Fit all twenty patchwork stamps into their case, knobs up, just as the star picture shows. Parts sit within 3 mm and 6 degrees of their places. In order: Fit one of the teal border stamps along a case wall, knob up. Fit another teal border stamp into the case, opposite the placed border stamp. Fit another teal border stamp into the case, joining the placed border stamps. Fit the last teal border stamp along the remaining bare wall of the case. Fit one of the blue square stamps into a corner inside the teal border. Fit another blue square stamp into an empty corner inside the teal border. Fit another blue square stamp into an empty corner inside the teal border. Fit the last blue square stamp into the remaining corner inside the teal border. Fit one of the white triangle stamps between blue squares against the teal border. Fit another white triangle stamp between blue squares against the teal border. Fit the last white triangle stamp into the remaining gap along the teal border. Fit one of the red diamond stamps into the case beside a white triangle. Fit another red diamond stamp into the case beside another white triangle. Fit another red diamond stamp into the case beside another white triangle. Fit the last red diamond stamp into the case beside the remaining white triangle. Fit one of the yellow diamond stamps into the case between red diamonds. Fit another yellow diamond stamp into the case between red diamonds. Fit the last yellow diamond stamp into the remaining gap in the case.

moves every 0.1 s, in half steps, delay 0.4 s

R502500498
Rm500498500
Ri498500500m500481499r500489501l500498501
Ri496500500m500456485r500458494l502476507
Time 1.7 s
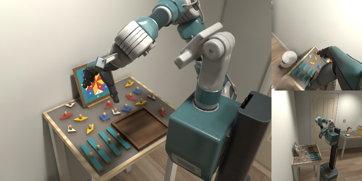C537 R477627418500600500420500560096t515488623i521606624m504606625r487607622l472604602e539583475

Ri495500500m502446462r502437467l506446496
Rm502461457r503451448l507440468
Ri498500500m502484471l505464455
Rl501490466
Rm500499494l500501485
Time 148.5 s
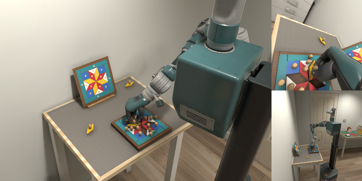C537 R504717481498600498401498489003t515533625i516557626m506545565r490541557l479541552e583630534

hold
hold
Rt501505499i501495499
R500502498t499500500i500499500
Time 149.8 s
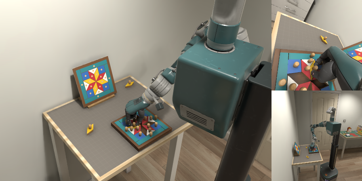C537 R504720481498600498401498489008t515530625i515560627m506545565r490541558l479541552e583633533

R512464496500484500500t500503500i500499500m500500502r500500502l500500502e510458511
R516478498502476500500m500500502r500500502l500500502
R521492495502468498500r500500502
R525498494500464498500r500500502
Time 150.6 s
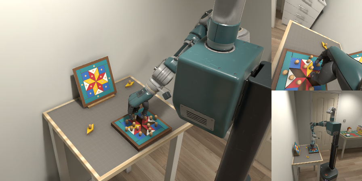C537 R508710481499600499404498472016t515525624i515569625m507544573r490541564l479538558e585621536

R523500495500464498500e458446504
R521504495502470500500e462460501
R520508497502474500500
R518508495500476498500
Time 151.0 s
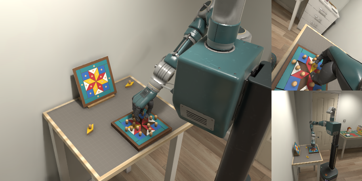C537 R514710480499600499417499444015t515525624i515569625m507543574r490540566l479539559e583612538

R514512496500478498500e496504503
R511512494500482500500e500512500
R507508493e502508500
R503502492500496500500e508508501
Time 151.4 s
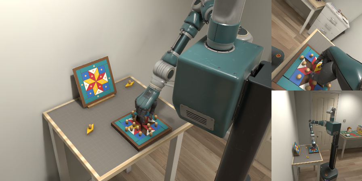C537 R518711480500600499431499427015t515525624i515569625m507543574r490540566l479539560e575604538

Re510508501
hold
hold
hold
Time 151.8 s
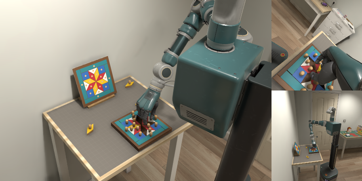C537 R520713480500600499439499421015t515525624i515569625m507543574r490540566l479539560e575605538

hold
hold
R501500494
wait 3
R501516492502500502500t500504500i500495500e504520499
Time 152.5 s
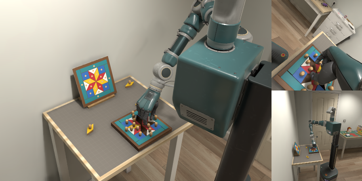C537 R520713480500600499439499420015t515525624i515569625m507543574r490540566l479539560e576606538

R501534492e506538499
R503536493t500504500i500495500e506540497
R501526496t500504500i500495500e504528497
R499514496i501495500e502516498
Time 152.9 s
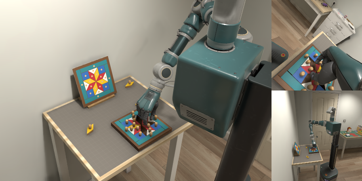C537 R520713480500600499439499420015t515525624i515568625m507543574r490540566l479539560e575606538

Rt500503500i501494500
Rt500504500i501494500
Ri500494500
Ri500496498r500500499
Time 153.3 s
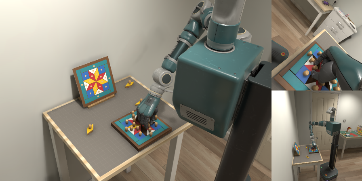C537 R521720480500600500439500420006t515531624i515562626m507543574r490540566l479539560e576613538

Rt500507498i501492497m500500497r500500497l500500498
Ri501493497l501500497
Rt501509498i502492498m500500497r500500497
Rm500500497r500500497l501500498
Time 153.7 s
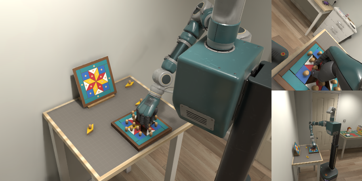C537 R520720480500600500439500420003t515533625i516558627m507543574r490540566l479539560e576614538

Rm500500497r500500497l500500498
hold
R501498492504500497500i500491497m500500497r500500497l500500498
R501498490506502497500
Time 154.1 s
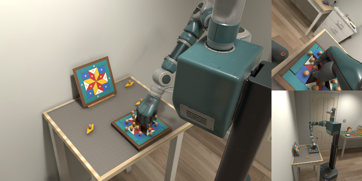C537 R520720480500600500439500420002t515533625i516557626m507543571r490540563l479539557e576614538

hold
R501500494m500501498r499501499l500501499e510510499
R499500496e506506499
hold
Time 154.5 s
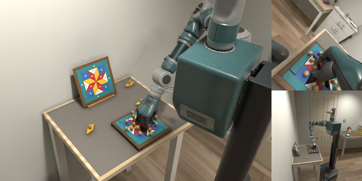C537 R520720479501600501439501421002t515533625i516557626m507543567r491540559l479539554e576614538

Rr500502499l500501499
hold
Rt500506498i501493498r500501500
Rt500502499i500498499r500499500
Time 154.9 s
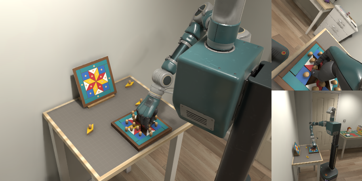C537 R520720479501600502439502421002t515533625i516557626m507544565r490541558l478540553e578616537

R501502496t500499500i500501500l500499501e508508499
Rt500499500r500499500
Rt501498500i500502500
Rt500498500i499503500
R499498496t500495500i499507500m500500502r500500502l501500501
R499490496t500493500i499509500m500501503r500500503l501500502
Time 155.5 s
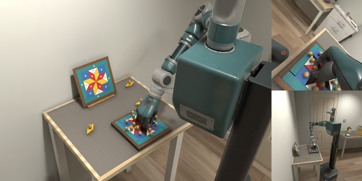C537 R520720479501600502439502421004t515532625i516558626m507544565r490542558l478541552e579617537

R499478496t500496500m500501504r500499503e520498499
R501468496m499499506r500500502l500500502e534498499
R502464498m499498505r500500502e534496499
R499470518500506500500m500499504r500500502l500500502e538496497
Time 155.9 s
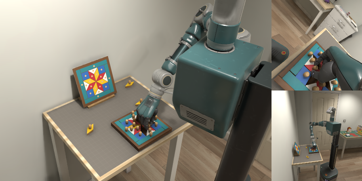C537 R520720479501600502439502421009t515529625i515562626m507544565r490541558l478540553e579617537

R494480541500512500500m500500502r500500502e544496496
R490492572500518500500i500499499r500500502l500500502e544492496
R485498595498522500500m500500501r500500502
R481498606498524500500r500500502
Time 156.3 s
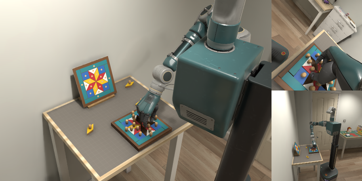C537 R520715479501600502439502421016t515525625i515569626m506544571r490541561l478540555e585617537

R483500608500526500500l501500501
R485504605500526502500
R486510601500524502500l500499501
R488512583500520502500l500499501
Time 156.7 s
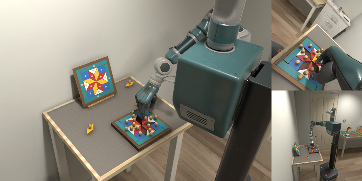C537 R519712491501600501431502428016t515525625i515568625m506543574r490541564l478540558e594615536

R490512556500514500500
R496508525500508500500
R499502506
hold
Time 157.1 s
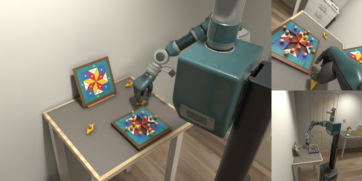C537 R515713515500600500419500442015t515525625i515568625m506543574r490541565l479540559e598616535

hold
hold
hold
hold
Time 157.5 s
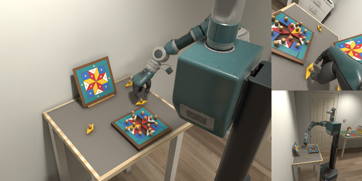C537 R513715526500600499414500450015t515525625i515568625m506543574r490541566l478539560e597618535

R500498498
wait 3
R500516498t500506499i500496500
R498534498
R497536496t500505500i500496500e482516501
R499526496t500503500i500496500
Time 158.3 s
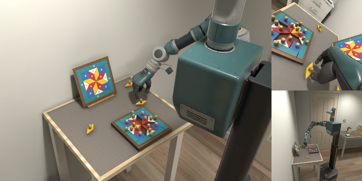C537 R513715526500600500414500450015t515525625i515568625m506543574r490541566l478539560e597618535

R501512496t500503500i500496500
Rt500504500i501496500
Rt500504500i501495500
R500498498t500504500
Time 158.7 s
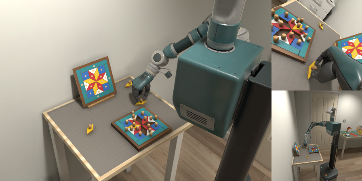C537 R513721526500600500414500450008t515530624i515564625m506543574r490541566l478539560e595621535

R500496498t500502499i500498499
R500492498t501506498i501494498m500500497r500500498l501500498
R500482498r500500497
R499472496t501507498i501493498m500500497l501500497
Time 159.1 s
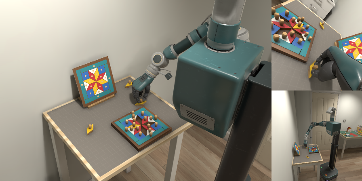C537 R513723526500600500414500450003t515534624i516560626m506543574r490541566l478539560e594621535

R501460496t500507498m500500497r500500497
R503454493m500500497r500500497l500500498
R505454479502502500500m500500497r500500497l500500498
R508462458500506500500
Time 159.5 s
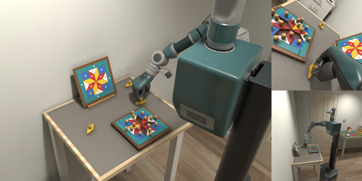C537 R513720526500600500414500450002t516535624i516559625m506544572r490541563l479539558e595621535

R513474434500512500500m500500497r500501498l500501498
R516484417500516500500e514472500
R516490413500516500500e512488498
R514496417500514500500m500501498r499501499l500501499e519514493
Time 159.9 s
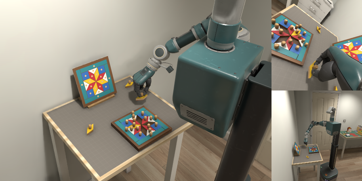C537 R513712525500600500413500450002t515535624i516559625m507544568r490540560l479539555e599616535

R518502415500514500500e529536488
R519504410500516500500e524544486
R516506417500516500500
R509510436500512502500
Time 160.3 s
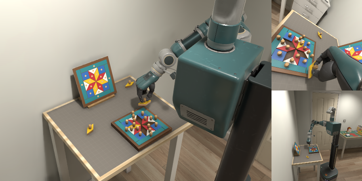C537 R517708507500600500408500460002t515535624i516559625m507544566r490541559l479540553e602612535

R504510457500508502500
R503506479
R503502493500502500500
R502500498
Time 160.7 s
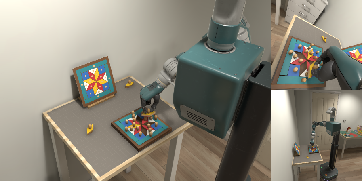C537 R521709489500600500405500470002t515535624i516559625m507545564r490542558l478541553e606620532

hold
hold
R500512498498494500500
R502524500498490502500
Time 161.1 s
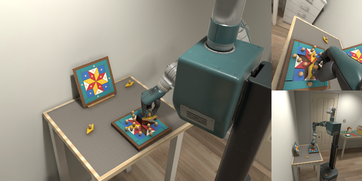C537 R521710486499600500404499473002t515535624i516559625m507545564r490542558l478541553e606624532

R502530500498494502500
R502528498
R499524496
R499520496
R500518498
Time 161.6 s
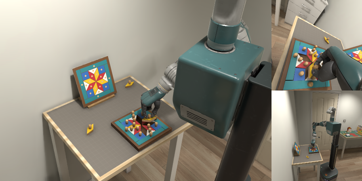C537 R521713486499600499405498469002t515535624i516559625m507545564r490542558l478541553e605624532

R500514498
R502508498
Rt502506498
R499500496
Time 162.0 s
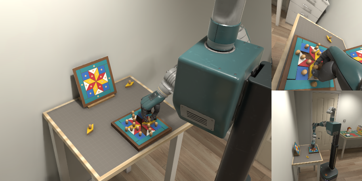C537 R521718486498600498405498469002t515535624i516559625m507545564r490542558l478541553e604627531

R499500496
hold
hold
R500500498t500503499i500497499
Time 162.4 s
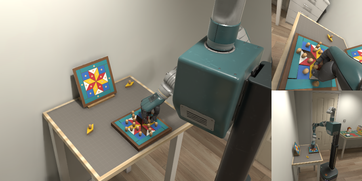C537 R521720486498600498405498469002t515535624i516559625m507545564r490542558l478541553e604628531

Rt499500500i500499500
Rt500499500i500501500
Rt500499500i500502500
Rt500498500i500503500
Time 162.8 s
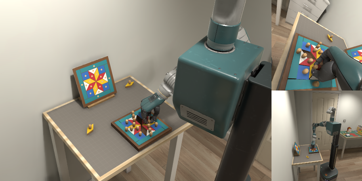C537 R521720486498600498405498469002t516535624i516559625m507545564r490542558l478541553e604629531

Rt500497500
R501490496t500494500i499506500m500500502r500500502l500499502
R501478496t499494500i499506500m500501504r500500504l500499504
R502468498m500499506
R500464500m500500504r500500503l500500503
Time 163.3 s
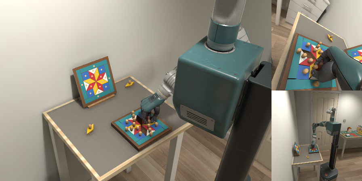C537 R521720486498600498405498469005t516533624i516561625m507545564r490542558l478541553e604629531

R495472519500496500500r500500502
R487482538500494500500m500500502r500500502l501500502
R481490561502492500500r500500502
R477496576500490498500m499500502e470454516
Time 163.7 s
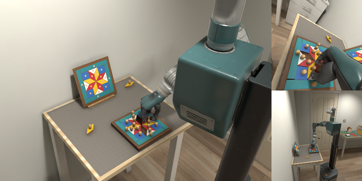C537 R521717486498600498405498469014t515527624i515567626m507545567r490542561l478540556e605626532

R475498578500492498500m499500502r500499501l500499501e462452518
R478498572502494500500e466462513
R481500563502492500500m500500502r500499501e485484506
R479498568502492500500m500500501e496514499
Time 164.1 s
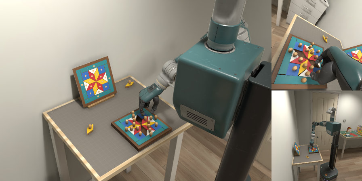C537 R519712492498600498406498466016t515526624i515569626m507544571r490542564l478540558e604620533

R476498582500490500500l501500500
R473498595500488500500
R468498600500488500500
R468496600500488500500
